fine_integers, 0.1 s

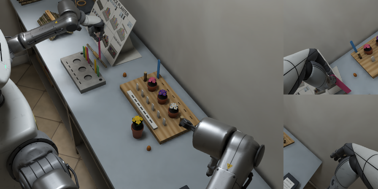R 496 -458 515, 0 0 -100, 100 0 0, 104, tips 9 -10 133, 25 112 135, 7 113 135, -11 113 131. L 664 468 266, 11 -1 -99, -99 13 -11, 0, tips 18 -44 133, 18 -56 135, 7 -48 68, -11 -46 60. Base. Camera -15 -723 1327, 43 53 -73, 79 -61 2
49567,-45836,51514,-22198,-22190,-8,10370,876,-995,13308,2490,11223,13492,653,11267,13535,-1139,11307,13135,66363,46849,26576,-20259,23009,-1272,0,1759,-4419,13310,1793,-5627,13489,664,-4834,6751,-1068,-4641,6031,0,0,0

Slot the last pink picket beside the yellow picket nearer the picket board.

49572,-45822,51518,-22213,-22193,-1,10370,877,-993,13308,2491,11221,13493,654,11266,13535,-1140,11305,13136,64821,51215,25286,-20324,22968,-1243,0,2259,-8322,11013,2737,-1723,10800,660,-4807,6774,-1065,-4561,6084,0,3,-1
